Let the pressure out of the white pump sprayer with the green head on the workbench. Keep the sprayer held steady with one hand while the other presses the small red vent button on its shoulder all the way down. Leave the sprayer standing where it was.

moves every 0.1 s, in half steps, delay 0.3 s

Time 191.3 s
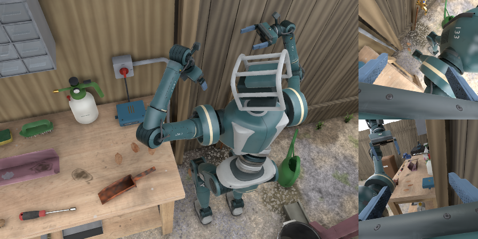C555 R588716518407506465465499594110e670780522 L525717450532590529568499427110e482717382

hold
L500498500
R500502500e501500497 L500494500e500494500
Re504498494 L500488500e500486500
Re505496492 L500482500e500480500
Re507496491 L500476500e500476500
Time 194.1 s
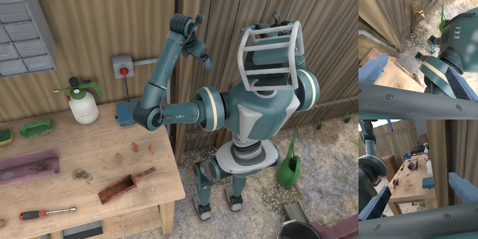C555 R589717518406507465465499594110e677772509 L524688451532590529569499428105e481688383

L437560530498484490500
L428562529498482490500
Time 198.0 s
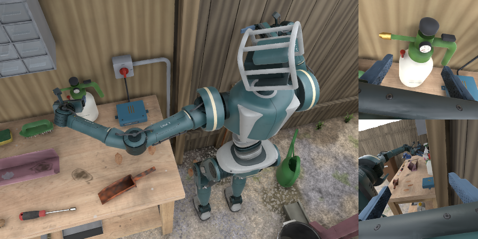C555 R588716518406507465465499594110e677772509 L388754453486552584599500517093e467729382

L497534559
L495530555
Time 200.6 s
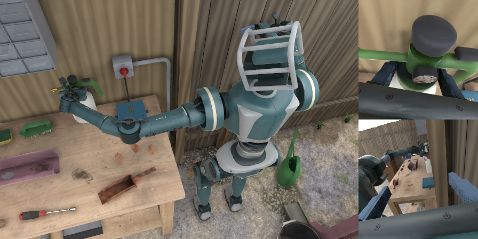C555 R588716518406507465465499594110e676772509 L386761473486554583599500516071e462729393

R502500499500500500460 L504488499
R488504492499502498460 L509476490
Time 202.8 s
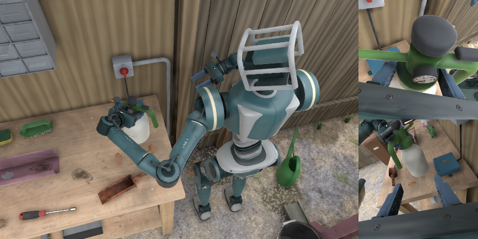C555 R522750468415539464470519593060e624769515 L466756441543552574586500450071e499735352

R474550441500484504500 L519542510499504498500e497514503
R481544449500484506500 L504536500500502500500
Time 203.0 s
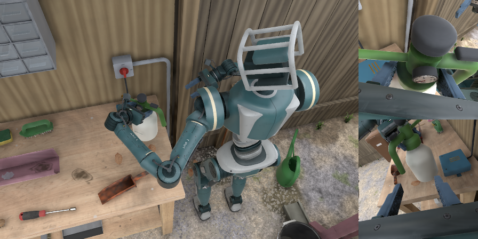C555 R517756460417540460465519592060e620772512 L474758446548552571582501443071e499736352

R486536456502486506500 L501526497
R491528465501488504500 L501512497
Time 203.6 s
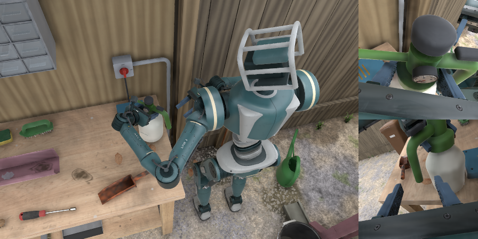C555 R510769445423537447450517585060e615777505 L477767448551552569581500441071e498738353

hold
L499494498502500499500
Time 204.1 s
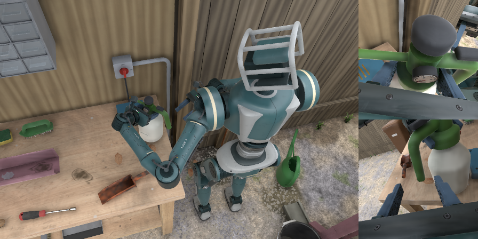C555 R510771444423536447449516584060e615777505 L477767448551552569581500441071e498738353

hold
Re499488509
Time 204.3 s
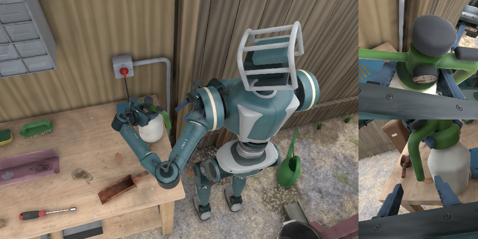C555 R510771444423536447449516584060e615777505 L477767448551552569581500441071e498738353

Re499474520
Re499466526
R497504497e492470518 L500500500500500500522
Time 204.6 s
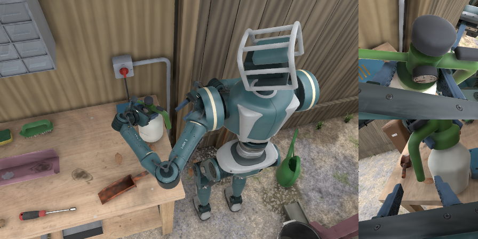C555 R510770444423536447449516584060e614777506 L477767448551552569581500441071e498738353

R480510486501498497500
R463516475
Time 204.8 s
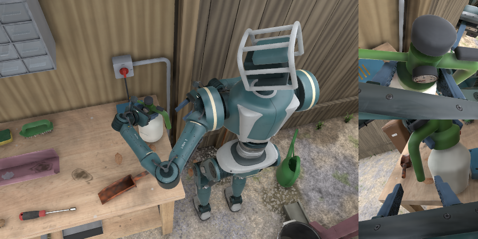C555 R510770444423536447449516584060e614773508 L477767448551552569581500441071e498738353

R450522470501500497500
R449524468501500497500
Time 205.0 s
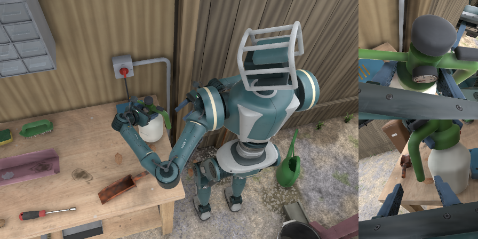C555 R509771443423536447449516584060e612771509 L477767448551552569581500441077e498738353

R455522470501500497500
R462520474 L501500497
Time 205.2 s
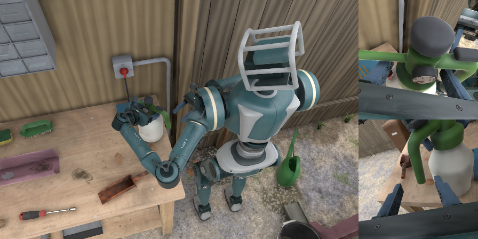C555 R504773440424537446448516584060e607771506 L477767448551552569581500441093e498738353

R471514481 L497500493498500501500
R480510486 L496500489
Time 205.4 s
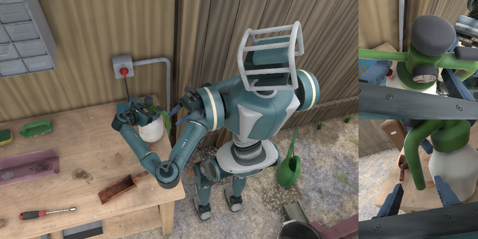C555 R499776436425538446448516584060e603771502 L477767448551552569581500441093e498738353

hold
hold
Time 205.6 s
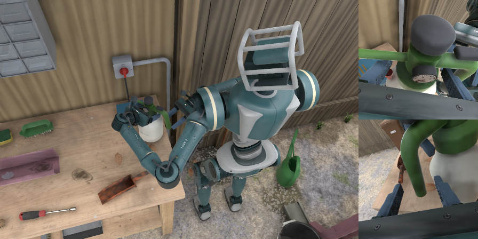C555 R495778434425539447449516584060e600771499 L477767448551552569581500441093e499738353

R500500500500500500460 L500500500
R500500500500500500460
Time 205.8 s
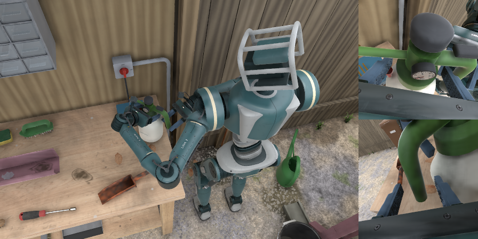C555 R493779433425539447449516584060e599771498 L477767447550552569581500441093e499738352

R500500500500500500460
R500498500500500500460
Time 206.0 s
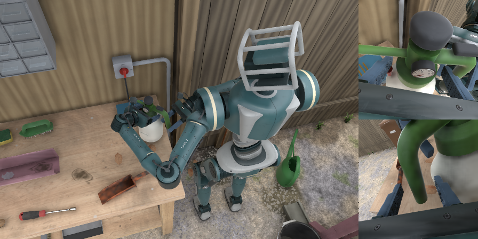C555 R493779433425539447449516584060e599771498 L477767447550552569581500441093e499738352

R500500500500500500460
R500500500
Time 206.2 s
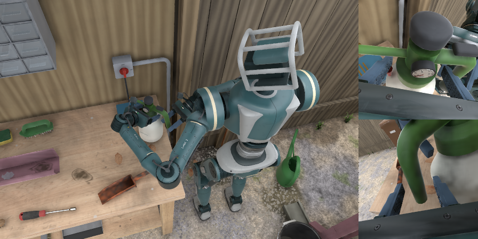C555 R493779433425539447449516584046e599771498 L477767446550552569581500441093e499738352

hold
hold
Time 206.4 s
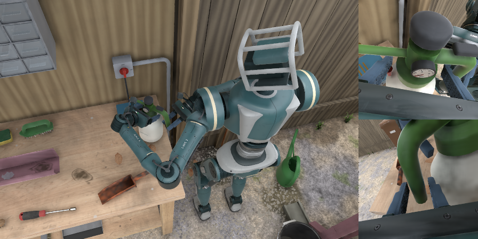C555 R493778433425539447449516584028e599771498 L477767447550552569581500441093e499738352

hold
hold
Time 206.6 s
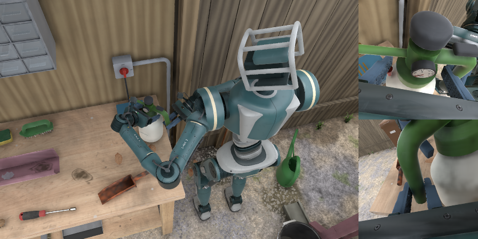C555 R493778433425539447449516584024e599771498 L477767447550552569581500441093e499738352

L498508501
L496516501499500498500
L496516501
L498516501
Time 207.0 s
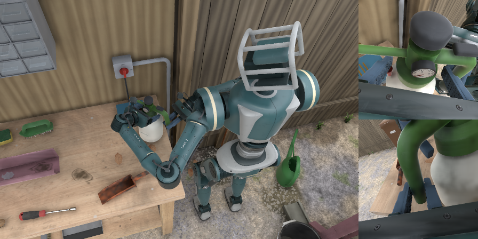C555 R493778433425539447449516584024e599771498 L476768447550552569581500441093e499738353

L499520498
L499524498
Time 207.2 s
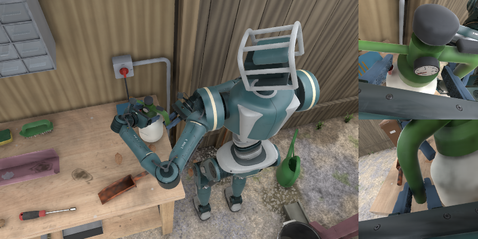C555 R493778433425539447449516584024e599771498 L476769447551552569581500441093e498738353

L499526498
L501526497
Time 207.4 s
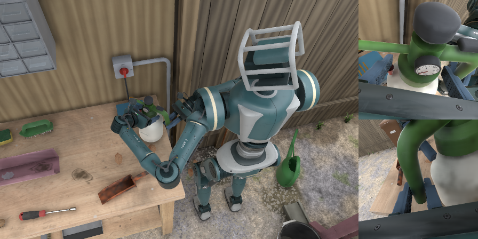C555 R493778433425539447449517584024e599771498 L476769447550551570581502441093e498739353

hold
L501524497
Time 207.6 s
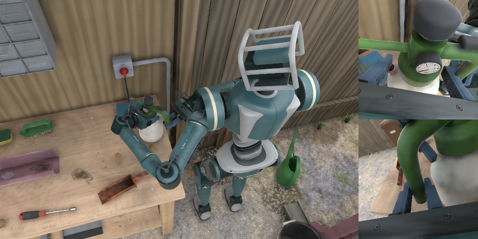C555 R493778433425539447449517584024e599771498 L476770447550550571580503441093e499740353

hold
hold
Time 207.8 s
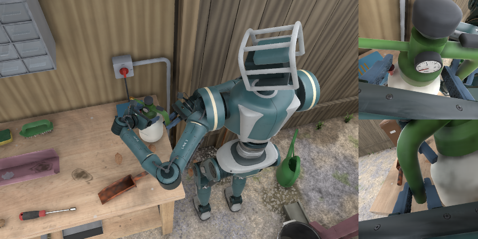C555 R493778433425539447449517584024e599771498 L476770447550550571580504441093e499740353

L500526496
L500528496
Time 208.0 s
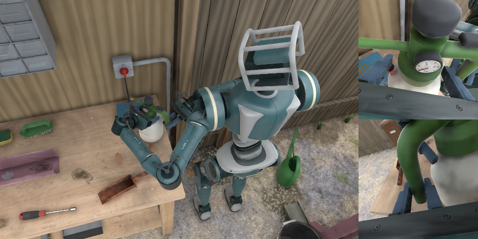C555 R493778433425539447449517584024e599771498 L476770447549550571580505441093e499740353

L501530497
L501532497
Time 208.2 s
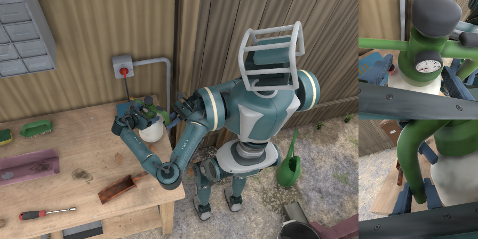C555 R493778433425539447449517584024e599771498 L476771447549550571580505441093e499740353

hold
L500530496485500493500
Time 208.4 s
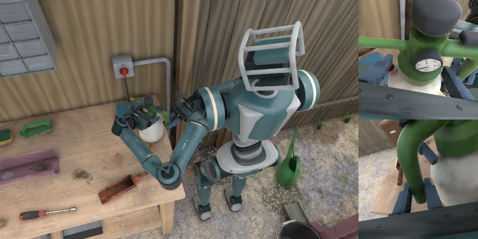C555 R493778433425539447449517584024e599771498 L476771447549549572580506441093e499741353

hold
R500500500
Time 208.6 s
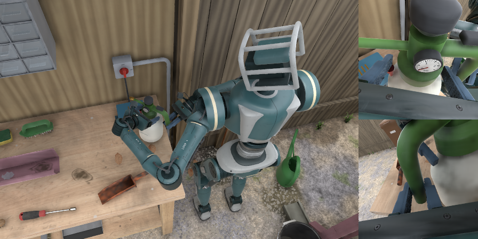C555 R493778433425539447449517584024e599771498 L476771447549549572580506441093e499741353

hold
hold
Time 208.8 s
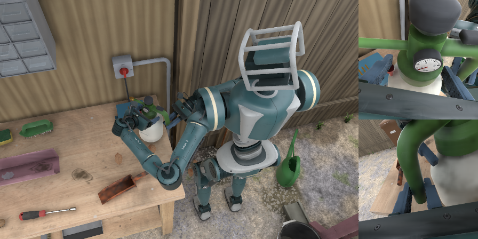C555 R493778433425539447449517584024e599771498 L476771447549549572580507440093e499741353

hold
L500530496
L500532496
L500534496
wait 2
L500520496
L500506496
L499494496
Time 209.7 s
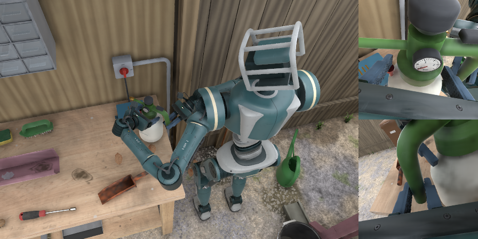C555 R493778433425539447449517584024e599771498 L476771447549549572580508440093e500741353

L500488496
L505486502
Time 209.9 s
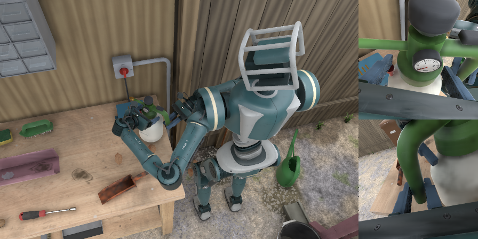C555 R493778433425539447449517584024e599771498 L476770447549550571580506440093e499740353

L510486509
hold
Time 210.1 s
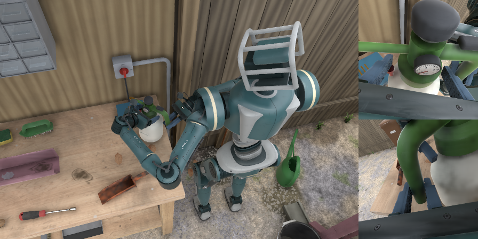C555 R493778433425539446449517584024e599771498 L476769447550551570580502440093e499739353

L501498504
hold
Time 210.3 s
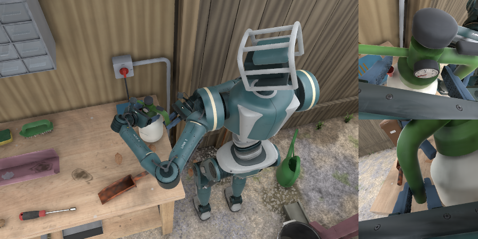C555 R493778433425539446449517584024e599771498 L477767448551552569580500440093e498737353

R500500500500500500536 L500500500500500500460
L499502498500500500460
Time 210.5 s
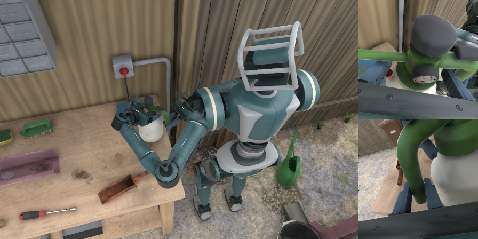C555 R493778433425539447449517584024e599771498 L477767448551552568580500440093e498737353

L499502498500500500460
L500502500500500500460
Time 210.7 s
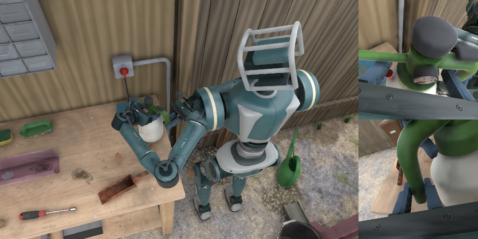C555 R493778433425539446449517584029e599771498 L477767448551552568580500440088e498737353

L500500500500500500460
L500500500500500500490
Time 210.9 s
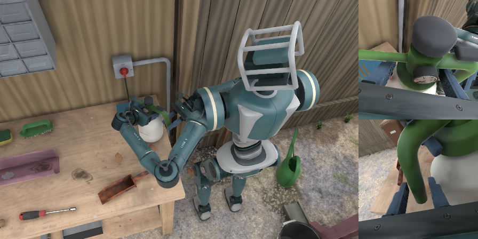C555 R493778433425539446449517584047e599771498 L477767448551552568580500440071e498737353

R503500501 L500500500500500500490
R509496507 L500496500500500500490
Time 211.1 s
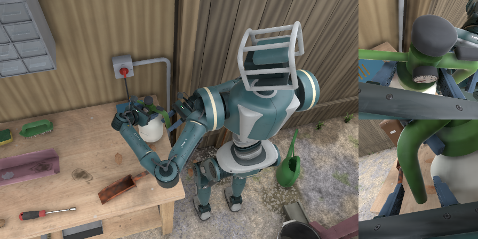C555 R493778433425539446449517584060e599771498 L477767448551552568580500440071e498737353

R521490516 L500490500
R534484523 L500480500e500502500
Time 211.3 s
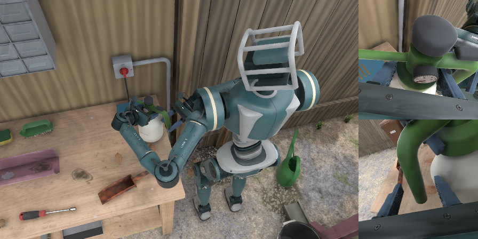C555 R493778433425539446449517584060e599771499 L477767448551552568580500440071e498737353

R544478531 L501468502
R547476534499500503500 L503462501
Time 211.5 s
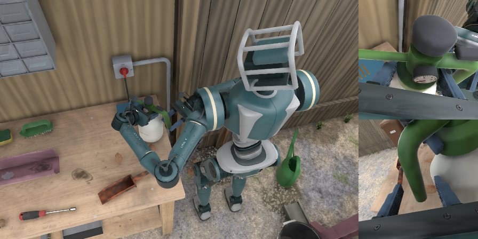C555 R495777434425539447449517584060e601771500 L477767448551552568580500440071e498737353

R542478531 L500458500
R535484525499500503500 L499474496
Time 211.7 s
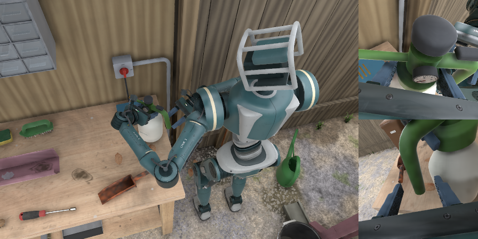C555 R500775437425539447449517584060e604771504 L477765448551553568580499440071e497737353

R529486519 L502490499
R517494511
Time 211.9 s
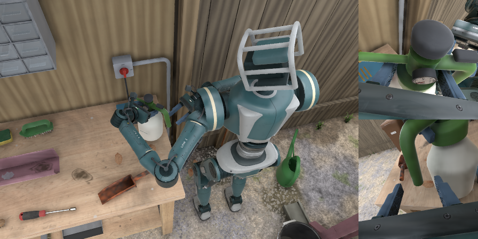C555 R504773441424538447449517584060e609771507 L477761448550553568580500440071e497736353

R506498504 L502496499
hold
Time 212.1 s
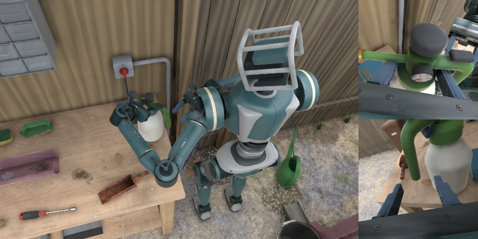C555 R507771443424537447449516584060e612771509 L477760448551553568580500440071e497736353

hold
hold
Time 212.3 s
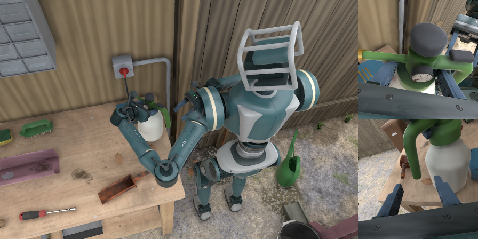C555 R508771444424537446449516584060e613771509 L477760449551553568580500440071e497736353

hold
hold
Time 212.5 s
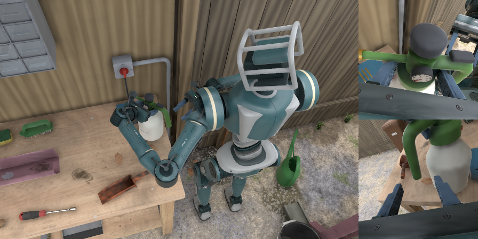C555 R508771444424537446449516584060e613771509 L477760448551553568580500440071e497736353

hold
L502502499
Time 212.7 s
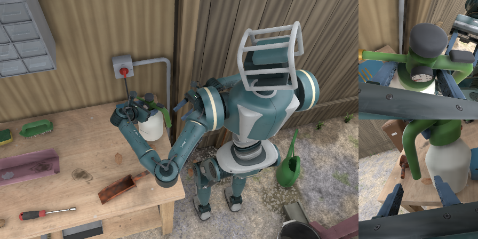C555 R508771444424537446449516584060e613771509 L477760448551553568580500440071e497736353

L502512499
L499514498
